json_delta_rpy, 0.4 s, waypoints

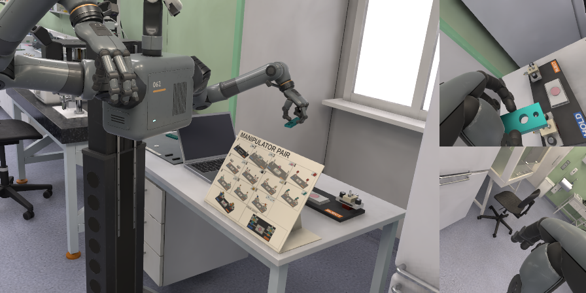R 336 -449 531, 0 1 -100, 98 -19 0, 96, tips 17 -13 122, 29 106 123, 6 107 125, -18 107 121. L 331 558 274, -1 0 -100, -100 3 1, 15, tips 17 -24 108, 26 -65 110, 6 -45 64, -14 -43 56. Base. Camera 992 -1085 715, -50 81 -31, 84 54 7

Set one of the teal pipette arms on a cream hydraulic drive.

{"right": {"position": {"x": 0.6, "y": 0.5, "z": 0.1}, "thumb": {"thumb_x": 0.0, "thumb_y": 0.1, "thumb_z": 0.0}, "index": {"index_x": 0.0, "index_y": -0.1, "index_z": 0.0}, "middle": {"middle_x": 0.0, "middle_y": -0.1, "middle_z": 0.0}, "ring": {"ring_x": 0.0, "ring_y": -0.1, "ring_z": 0.0}}, "left": {"position": {"x": -0.9, "y": 0.9, "z": 0.4}, "rotation": {"roll": -0.4, "pitch": -0.3, "yaw": 0.0}, "grip": 0.01, "thumb": {"thumb_x": 1.1, "thumb_y": -7.0, "thumb_z": -3.9}, "index": {"index_x": -1.0, "index_y": 10.7, "index_z": -5.1}, "middle": {"middle_x": 0.0, "middle_y": -0.1, "middle_z": 0.0}, "ring": {"ring_x": 0.1, "ring_y": 0.1, "ring_z": 0.1}}, "base": {"forward": 0.0, "left": 0.0, "turn_left": -7.2}}
